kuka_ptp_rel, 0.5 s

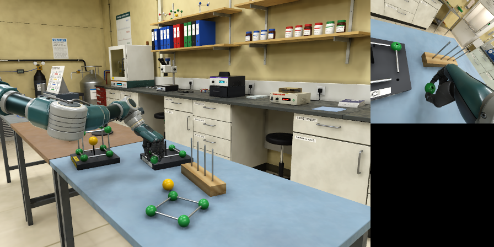R joints 68 54 -75 97 -140 89 -89, 594 -300 67, -1 0 -100, 67 -74 -1, 13, tips 15 27 124, 15 66 125, 7 44 65, -10 41 58, -22 41 53. Torso joints 706. Base. Camera 101 -1274 421, 54 82 -20, 83 -55 -2

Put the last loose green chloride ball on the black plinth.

PTP_REL {A1 2.70, A2 -13.67, A3 -0.98, A4 -12.40, A5 -1.77, A6 3.35, A7 2.61}
GRIP(0.2)
SET_middle({middle_x 0.0, middle_y 1.0, middle_z -0.4})
SET_ring({ring_x 0.1, ring_y 0.9, ring_z -1.2})
SET_little({little_x -0.3, little_y 1.0, little_z -0.6})
